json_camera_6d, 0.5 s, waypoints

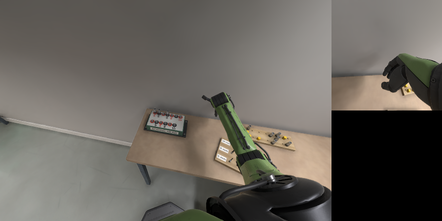R 324 18 803, 3 65 76, 74 -53 42, 18, tips 15 31 124, 24 63 125, 6 63 125, -10 40 66. Base. Head -17 49. Camera 755, 0 -66 -75
{"arm": {"position": [0.324, 0.018, 0.803], "rotation": [-0.674, -0.552, 0.491, 0.738, -0.527, 0.421], "gripper": 0.018, "thumb": [0.015, 0.031, 0.124], "index": [0.024, 0.063, 0.125], "middle": [0.006, 0.063, 0.125], "ring": [-0.010, 0.040, 0.066]}, "base": [0.000, 0.000, 0.000], "head": [-0.300, 0.850]}

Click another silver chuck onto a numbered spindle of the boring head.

{"arm": {"position": [0.325, 0.019, 0.803], "rotation": [-0.676, -0.556, 0.483, 0.736, -0.529, 0.422], "gripper": 0.018, "thumb": [0.015, 0.030, 0.124], "index": [0.024, 0.063, 0.125], "middle": [0.006, 0.063, 0.125], "ring": [-0.010, 0.040, 0.066]}, "base": [0.065, -0.008, -0.267], "head": [-0.297, 0.850]}
